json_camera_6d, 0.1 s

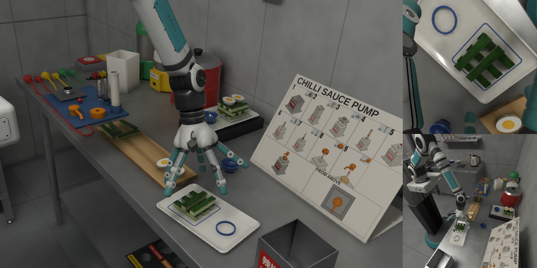R 0 114 986, 13 96 24, -55 -14 82, 158, tips 0 -90 147, 113 -36 129, 53 73 146, -52 73 147, -113 -37 129. Camera 672, 5 -87 -48
{"arm": {"position": [0.000, 0.114, 0.986], "rotation": [-0.823, 0.240, -0.514, -0.553, -0.136, 0.822], "gripper": 0.158, "thumb": [0.000, -0.090, 0.147], "index": [0.113, -0.036, 0.129], "middle": [0.053, 0.073, 0.146], "ring": [-0.052, 0.073, 0.147], "little": [-0.113, -0.037, 0.129]}}

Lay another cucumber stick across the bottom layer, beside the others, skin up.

{"arm": {"position": [-0.021, 0.097, 1.008], "rotation": [-0.920, 0.149, -0.363, -0.386, -0.172, 0.906], "gripper": 0.158, "thumb": [0.000, -0.090, 0.147], "index": [0.113, -0.036, 0.129], "middle": [0.053, 0.073, 0.147], "ring": [-0.052, 0.073, 0.147], "little": [-0.113, -0.036, 0.129]}}
